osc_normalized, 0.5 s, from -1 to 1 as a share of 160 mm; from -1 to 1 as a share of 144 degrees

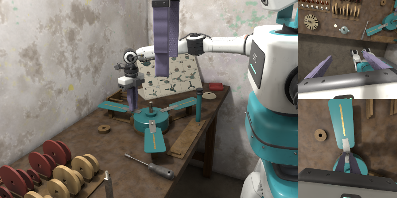R 620 -302 93, 0 0 -100, -51 -86 -1, 16. L 362 252 493, 0 0 -100, 0 -100 0, 128. Base. Camera 289 736 626, 21 -89 -41, -97 -22 -3

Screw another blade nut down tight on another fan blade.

[-0.003, 0.001, -0.004, -0.001, 0.003, -0.041, 1.00, 0.000, 0.000, 0.000, 0.000, 0.000, 0.000, -1.00, 0.000, 0.000, 0.000]
